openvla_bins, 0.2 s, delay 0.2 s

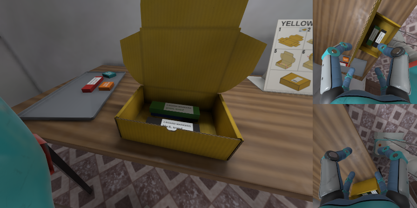R 363 56 90, 0 81 58, -99 7 -9, 79, tips 0 -46 123, 46 0 123, 0 46 123, -46 0 123. L 50 -251 175, 0 74 67, 84 36 -40, 79, tips 0 46 123, 46 0 123, 0 -46 123, -46 0 123. Base. Head 40 36. Camera 1022, 0 -81 -58

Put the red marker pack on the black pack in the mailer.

128 128 128 128 128 128 161 128 128 128 128 128 128 128 128 128 128 128 128 118 100 161 127 113 117 161 128 128 128 128 128 128 128 128 128 128 128 128 128 128 128 128 128
